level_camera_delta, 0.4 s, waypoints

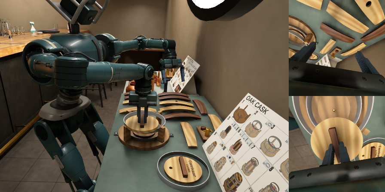R 5 400 756, 1 100 0, 100 -1 0, 15. L 182 328 1110, 16 90 -40, 93 0 38, 110. Base. Camera 531, 1 36 93, 100 -4 0

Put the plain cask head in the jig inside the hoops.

R510499588500499500485 L500500500500500500500 B500500500
